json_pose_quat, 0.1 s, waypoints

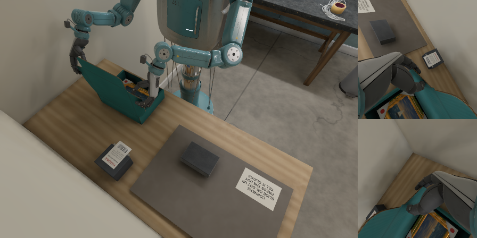R 614 -247 254, 51 71 -48, 36 -69 -63, 52, tips 15 15 124, 21 80 125, 5 84 125. L 608 76 252, 56 -66 -50, -29 -73 62, 29, tips 14 -30 122, 20 -68 123, 4 -81 125. Base. Camera 939 522 922, -43 -30 -85, -55 84 -1
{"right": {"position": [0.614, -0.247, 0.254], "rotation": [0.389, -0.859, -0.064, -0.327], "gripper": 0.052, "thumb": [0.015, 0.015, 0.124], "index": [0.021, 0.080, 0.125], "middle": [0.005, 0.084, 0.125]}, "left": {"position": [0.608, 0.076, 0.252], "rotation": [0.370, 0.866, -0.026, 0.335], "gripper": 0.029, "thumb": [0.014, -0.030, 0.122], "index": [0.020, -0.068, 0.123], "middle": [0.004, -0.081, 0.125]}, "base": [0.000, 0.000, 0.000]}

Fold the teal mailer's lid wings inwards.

{"right": {"position": [0.608, -0.245, 0.254], "rotation": [0.362, -0.867, -0.001, -0.343], "gripper": 0.060, "thumb": [0.015, 0.009, 0.124], "index": [0.021, 0.084, 0.125], "middle": [0.004, 0.084, 0.125]}, "left": {"position": [0.604, 0.075, 0.252], "rotation": [0.343, 0.872, 0.034, 0.348], "gripper": 0.066, "thumb": [0.016, -0.002, 0.124], "index": [0.021, -0.085, 0.125], "middle": [0.004, -0.086, 0.126]}}
